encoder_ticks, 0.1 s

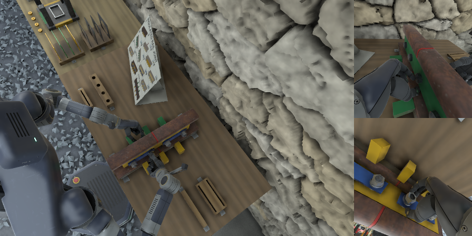R joints 71 60 -96 102 96 -70 116, 406 -112 91, 0 98 -21, -1 -21 -98, 37, tips 15 21 124, 24 74 125, 6 73 125, -10 40 66, -22 39 59. L joints 72 40 -114 122 22 -46 76, 397 3 89, 1 -70 -71, -100 -1 0, 9, tips 15 -30 124, 15 -64 125, 6 -43 74, -10 -40 66, -21 -39 60. Torso joints 560. Base. Camera 276 -395 1286, 27 30 -91, 83 -55 7
2860,2735,951,3208,3142,1250,3369,37,15,21,124,24,74,125,6,73,125,-10,40,66,-22,39,59,2871,2501,753,3431,2297,1520,2914,9,15,-30,124,15,-64,125,6,-43,74,-10,-40,66,-21,-39,60,560,0,0,2048

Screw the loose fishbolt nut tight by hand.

2892,2744,950,3258,3145,1238,3392,36,15,21,124,24,72,125,6,73,125,-10,40,66,-22,40,59,2869,2499,752,3431,2297,1521,2913,9,15,-30,125,15,-65,126,6,-43,75,-10,-40,67,-21,-38,59,560,0,0,2048
